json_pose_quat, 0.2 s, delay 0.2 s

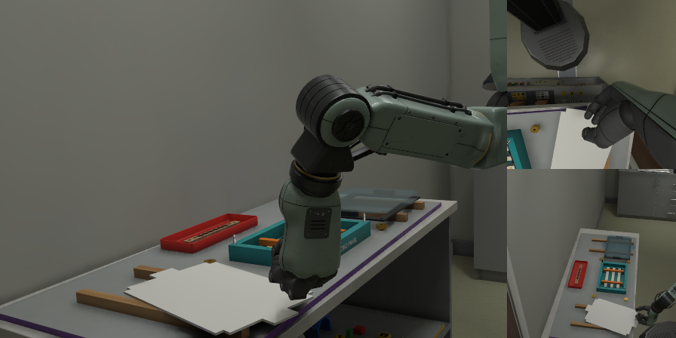R 404 93 113, 49 -72 -48, -15 48 -87, 17, tips 19 38 149, 30 74 150, 8 74 150, -14 48 79. Base. Camera 270 879 370, 22 -96 -15, -97 -22 -6
{"arm": {"position": [0.404, 0.093, 0.113], "rotation": [0.185, -0.195, 0.839, -0.474], "gripper": 0.017, "thumb": [0.019, 0.038, 0.149], "index": [0.030, 0.074, 0.150], "middle": [0.008, 0.074, 0.150], "ring": [-0.014, 0.048, 0.079]}, "base": [0.000, 0.000, 0.000]}

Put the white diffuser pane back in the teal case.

{"arm": {"position": [0.395, 0.128, 0.061], "rotation": [0.226, -0.391, 0.774, -0.445], "index": [0.031, 0.074, 0.150]}}
